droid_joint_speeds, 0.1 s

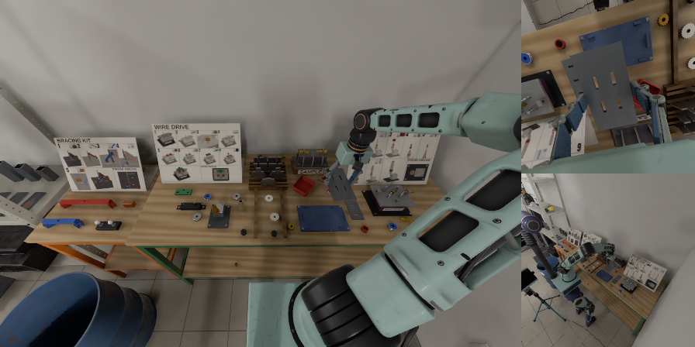R joints 66 46 61 105 -47 59 12, 476 -185 167, 0 0 -100, -3 100 0, 89. Torso joints 445. Base. Camera 0 136 730, 67 0 -74, 1 -100 0

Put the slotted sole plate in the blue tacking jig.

[0.01, -0.01, 0.01, 0.01, 0.00, -0.01, 0.00, 0.42, 0.000, 0.001, 0.057, 0.01]
